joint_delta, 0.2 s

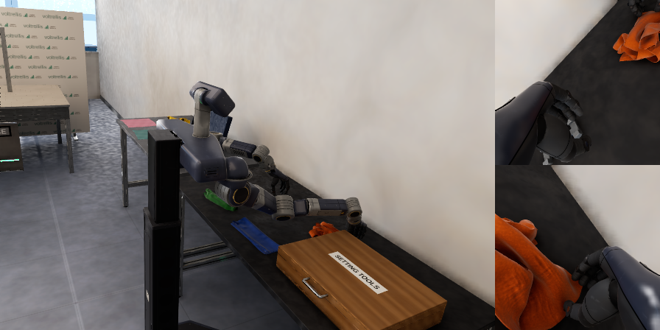R joints -10 64 49 35 -14 -64 -53, 718 -176 876, 0 0 -100, 87 50 0, 32, tips 15 24 124, 21 70 125, 4 70 125, -12 71 121, -27 73 110. L joints 49 83 -90 108 53 -69 56, 513 151 983, -1 0 -100, -99 14 1, 32, tips 15 -24 124, 21 -70 125, 4 -71 126, -13 -71 122, -27 -73 110. Torso joints 596. Base. Camera -475 -1376 1799, 43 83 -35, 90 -43 8

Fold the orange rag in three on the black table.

R502495500491501514502501t500500500m500500500r500500500l500500500 L500500500500500500500501t500500500i500500500m500500500r500500500l500500500 B500500500
